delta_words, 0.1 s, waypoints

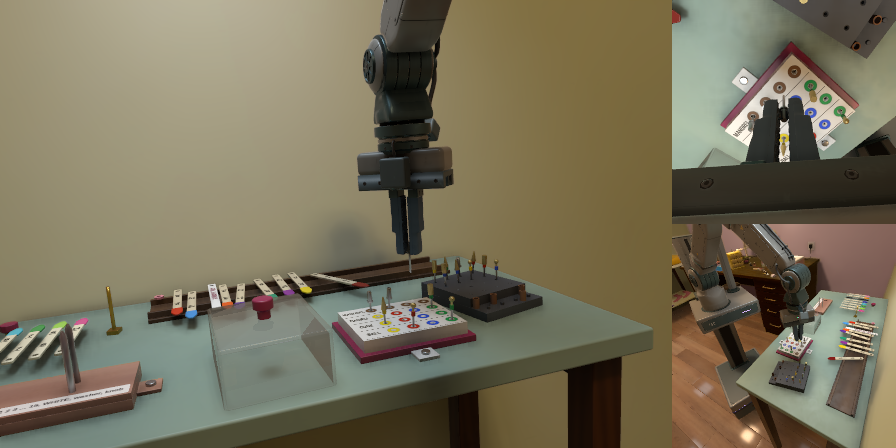R 84 130 611, 0 100 0, 89 0 -46, 7. Camera 232, -1 16 99, 100 8 0

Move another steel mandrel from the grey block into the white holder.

R left 9 down 21 near 5 cw 1 close 7
